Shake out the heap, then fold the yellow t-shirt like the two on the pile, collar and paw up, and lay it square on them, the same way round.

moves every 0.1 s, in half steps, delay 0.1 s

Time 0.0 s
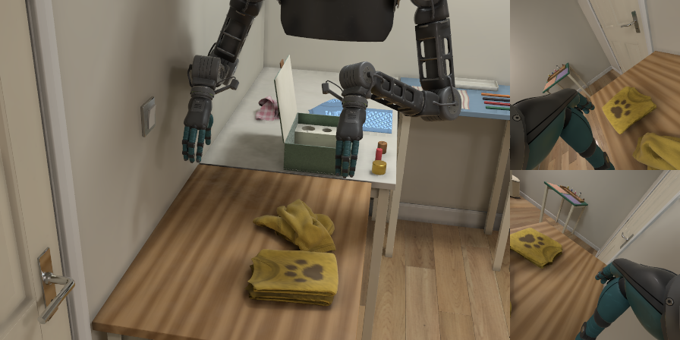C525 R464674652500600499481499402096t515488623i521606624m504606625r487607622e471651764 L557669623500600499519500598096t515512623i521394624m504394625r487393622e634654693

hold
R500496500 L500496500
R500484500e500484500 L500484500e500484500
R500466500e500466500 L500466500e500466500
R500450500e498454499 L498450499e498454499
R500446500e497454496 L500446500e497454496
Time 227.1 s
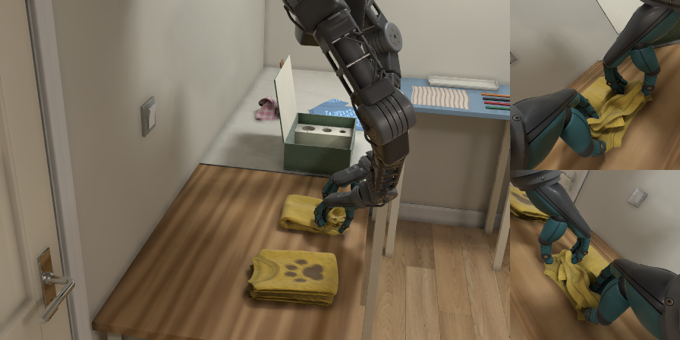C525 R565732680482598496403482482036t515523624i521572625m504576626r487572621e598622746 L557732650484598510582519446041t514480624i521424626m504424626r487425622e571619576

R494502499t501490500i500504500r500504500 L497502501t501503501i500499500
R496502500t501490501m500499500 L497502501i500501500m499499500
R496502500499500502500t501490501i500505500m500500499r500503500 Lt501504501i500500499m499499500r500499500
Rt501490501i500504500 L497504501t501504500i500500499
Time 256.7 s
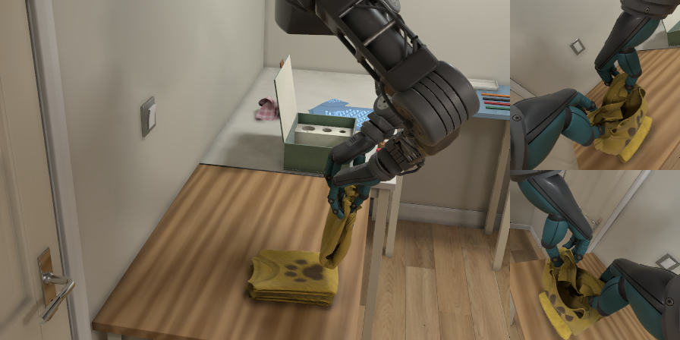C525 R556675597492600498405492470000t518544622i518561626m505558626r487553622e579582683 L554675568492600503589509455000t523458622i531441626m505445625r488448622e568577481

R523524496 L523524496
R515528497 L515526497
R508532498 L507532499
R504538497 L503538499
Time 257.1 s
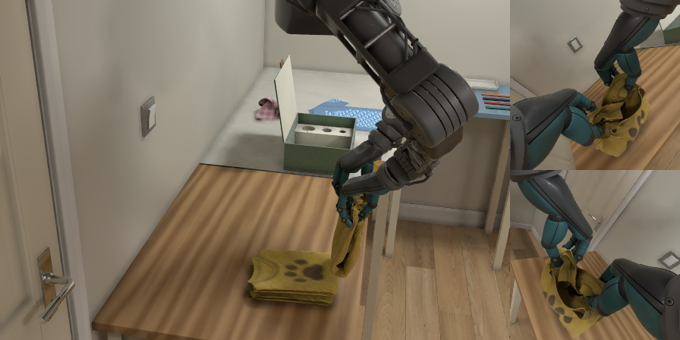C525 R560681597492600498405492470000t518544622i518561626m505558626r487553622e579584680 L558681568492600503589509455000t523458622i531441626m505445625r488448622e568579484

R500540500 L500540500
R497540501 L498540499
R488528500499500497500 L488528500499500497500
R473516499498500495500 L474516502500500496500
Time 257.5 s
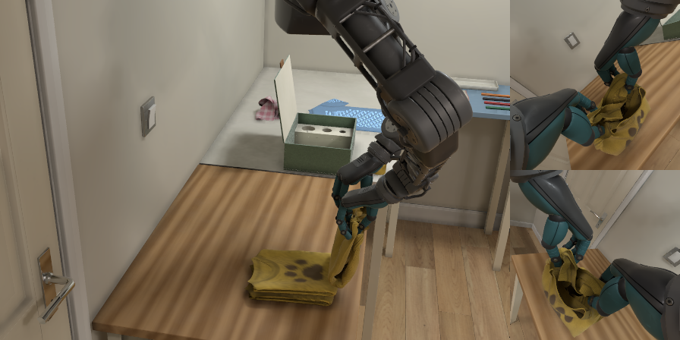C525 R559688597492600498405492470000t518544622i518561626m505558626r487552622e577587677 L557688568493600503589508455000t523458622i531441626m505445625r488448622e567583487

R459506505499500493500 L457508504499500493500
R449506506499500493500e485508515 L450506504e483508490
R448508503 L450506504500500496500
R451510502500500496500 L453510502500500496500
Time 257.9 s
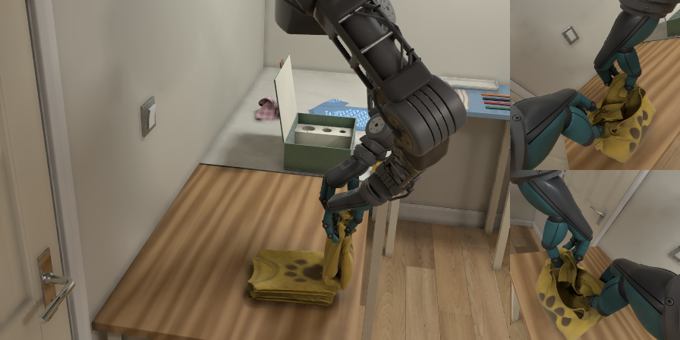C525 R550690597497600497405496471000t518544622i518561626m505558626r487552622e575589679 L548690568496600503589505455000t523458622i531441626m505445625r488448622e564585486

R458512502501500494500 L456512501499500493500
R457512504498500495500 L458514502499500493500
R457516504498500495500 L455516503500500496500
R459518505500500496500 L460518503500500496500
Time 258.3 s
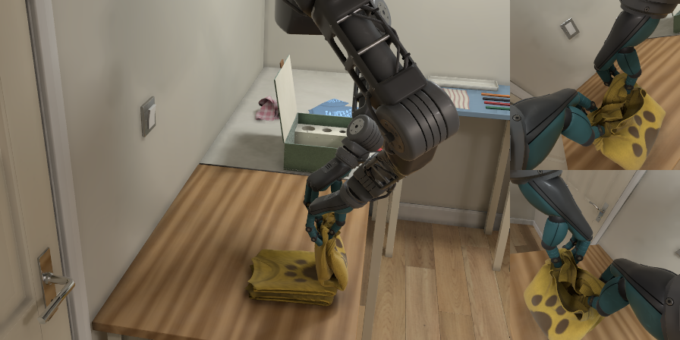C525 R541692598501600497404500471000t518544622i518561626m505558626r487552622e573591679 L539692569501600503590501456000t523458622i531441626m505445624r488448622e562587486

R461520501500500496500 L460520503498500495500
R462520502498500495500 L461520504499500493500e494512510
R469518503498500495500e495508493 L469518503e497510510
R478514502500500496500 L479514500e497508505
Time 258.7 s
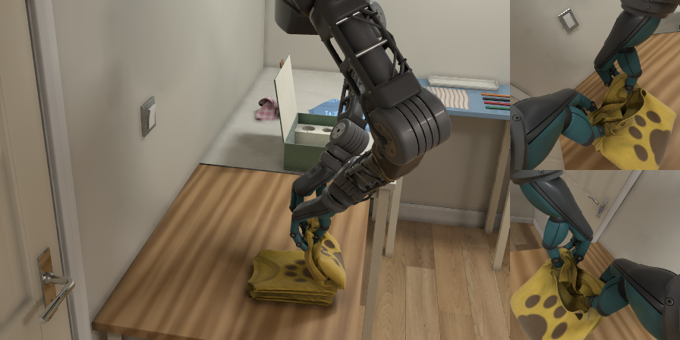C525 R534696598504600497404503471000t518544622i518561626m505558625r487552622e571593678 L532696569504600503590497456000t523458622i531442626m505445624r488448622e561589487

R489508499 L489508499501500498500e496506503
hold
hold
hold
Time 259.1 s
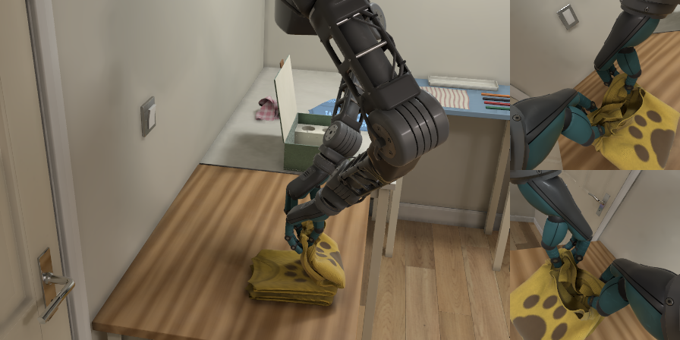C525 R532697598505600497405504470000t518544622i518561626m505558625r487552622e570594677 L530697569505600503590497456000t523458622i531442626m505445624r488448622e560590488

hold
hold
R501500503
hold
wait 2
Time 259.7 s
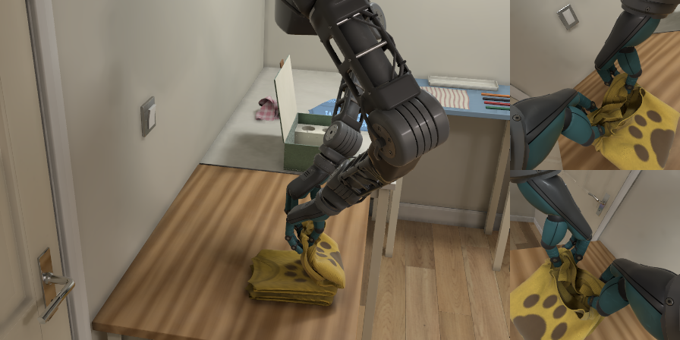C525 R532697599505600497405504470000t518544622i518561626m505558625r487552622e570593677 L530697569505600503590497456000t523458622i531442626m505445624r488448622e560590488

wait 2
R496504500 L495504502498502499500
R488508500499500497500 L487508502
R481512501 L476514503499500497500
R477516501500500496500 L471518502500500496500
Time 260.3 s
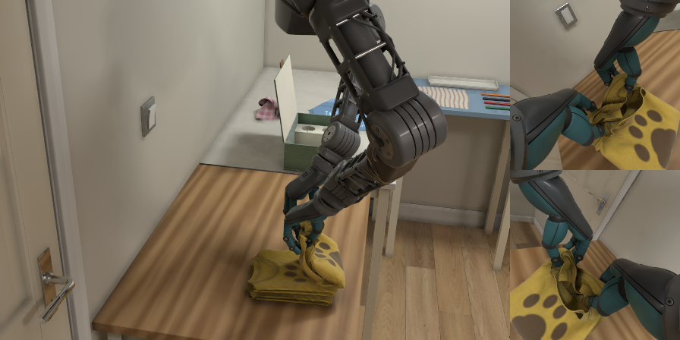C525 R530699599506600497405505470000t518544622i518560626m505558625r487552622e569594677 L528699570506600502589495455000t523458622i531442625m505445624r488448622e559591488

R477520501500500496500 L471520502500500496500
R475520500500500496500 L471520502500500496500
R477522501500500496500 L472522501498500495500
R477522501500500496500 L472522501
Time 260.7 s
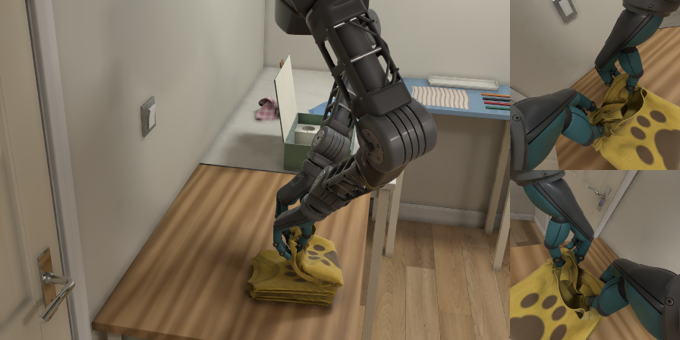C525 R526702599509600497405508471000t518544622i518560626m505558625r487552622e567596676 L523702570509600502589493455000t523458622i531442625m505445624r488448622e556594489

R477524501500500496500 L474524502500502496500
R481524501498498495500 L474524502500502496500
R481526501 L474526502500500496500
R481526501500500496500 L476526503500500496500
